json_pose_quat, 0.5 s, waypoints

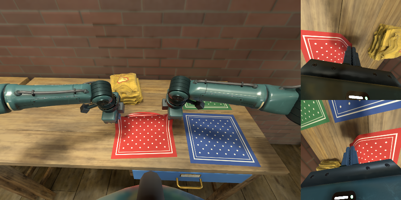R 512 -89 924, 37 -1 -93, -93 0 -37, 2. L 505 143 913, 37 -2 -93, 93 -1 37, 2. Base. Head 0 42. Camera 113 0 1362, 74 0 -67, 0 -100 0
{"right": {"position": [0.512, -0.089, 0.924], "rotation": [0.130, -0.693, 0.696, -0.136], "gripper": 0.002}, "left": {"position": [0.505, 0.143, 0.913], "rotation": [0.139, 0.698, 0.691, 0.127], "gripper": 0.002}, "base": [0.000, 0.000, 0.000], "head": [0.001, 0.733]}

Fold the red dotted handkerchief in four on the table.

{"right": {"position": [0.475, -0.089, 0.923], "rotation": [0.173, -0.683, 0.687, -0.178], "gripper": 0.000}, "left": {"position": [0.476, 0.142, 0.910], "rotation": [0.180, 0.688, 0.681, 0.171], "gripper": 0.000}, "head": [0.001, 0.736]}
